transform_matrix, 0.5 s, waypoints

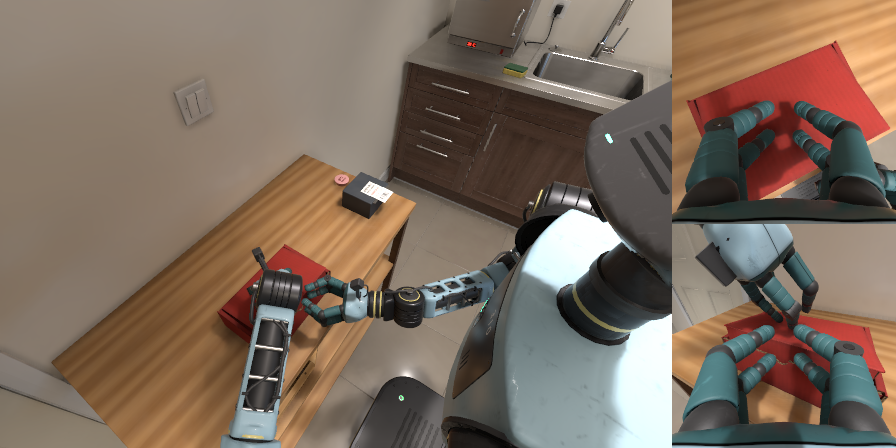R 432 12 119, 89 44 -12, 44 -90 0, 19, tips 18 -17 131, 19 18 131, -19 19 132, -19 -17 131. L 518 42 126, 47 -29 -84, -43 -90 7, 20, tips 18 18 131, 19 -18 131, -19 -18 131, -19 18 131. Base. Camera 194 278 789, 36 -55 -75, -83 -56 2
right matrix: 0.108 0.439 0.892 0.432 0.054 -0.899 0.435 0.012 0.993 0.001 -0.120 0.119; gripper: 0.019; thumb: 0.018 -0.017 0.131; index: 0.019 0.018 0.131; middle: -0.019 0.019 0.132; ring: -0.019 -0.017 0.131
left matrix: 0.772 -0.431 0.467 0.518 -0.326 -0.900 -0.290 0.042 0.545 0.072 -0.836 0.126; gripper: 0.020; thumb: 0.018 0.018 0.131; index: 0.019 -0.018 0.131; middle: -0.019 -0.018 0.131; ring: -0.019 0.018 0.131
base: 0.000 0.000 0.000

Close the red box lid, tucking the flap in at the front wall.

right matrix: 0.169 0.434 0.885 0.410 0.084 -0.901 0.426 -0.019 0.982 0.003 -0.189 0.126; gripper: 0.018; index: 0.019 0.017 0.131; middle: -0.019 0.017 0.131; ring: -0.019 -0.016 0.130
left matrix: 0.762 -0.439 0.476 0.517 -0.373 -0.898 -0.232 0.040 0.529 0.000 -0.848 0.108; thumb: 0.018 0.019 0.131; middle: -0.019 -0.018 0.132; ring: -0.019 0.020 0.131
